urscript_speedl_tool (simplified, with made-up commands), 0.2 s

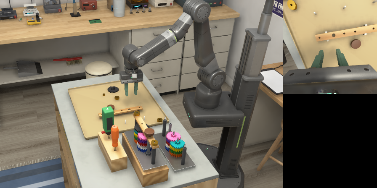R -22 983 1520, 0 100 -1, -96 0 -27, 36. Base. Camera 1084, 2 55 84, 100 -3 0

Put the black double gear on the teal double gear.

speedl(in_tool([-0.213, 0.061, 0.055, 0.03, -0.01, -0.06]), a=5)
rq_move(171)
set_base([0.000, 0.000, 0.00])
